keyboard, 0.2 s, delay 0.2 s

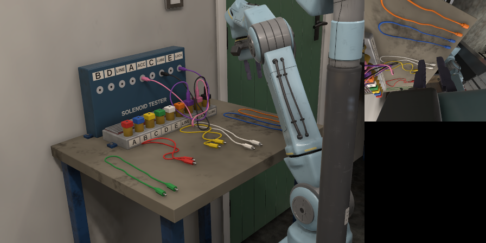R 202 355 1358, 14 96 -23, 95 -19 -24, 22. Camera 504, -2 34 94, 100 5 0

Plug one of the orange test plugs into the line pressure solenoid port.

> d28 f24 s18 k13 q16 j1
